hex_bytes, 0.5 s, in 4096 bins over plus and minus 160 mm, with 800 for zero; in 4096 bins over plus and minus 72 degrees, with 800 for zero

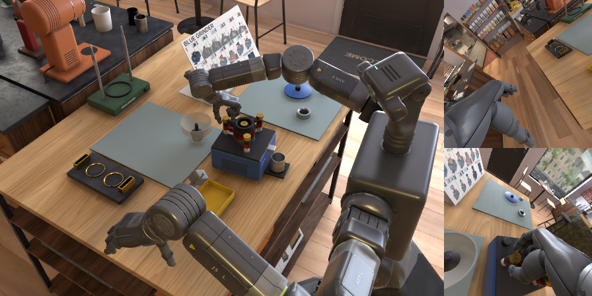R -9 958 1194, 0 100 0, 81 0 58, 34, tips 15 22 124, 24 71 125, 6 71 125, -10 40 66, -21 39 60. L -170 734 497, 0 100 0, 90 0 -44, 96, tips 15 12 123, 21 -106 124, 4 -106 125, -13 -107 122, -28 -104 102. Base. Camera 1142, -2 68 73, 100 2 0

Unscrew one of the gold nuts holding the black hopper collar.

8058038027FC7FE7D6F508108AC7E67FC79E7F780178C7ED8038007F2800800800800800800800800800000800800800800800800800800800800800800800800800800800800
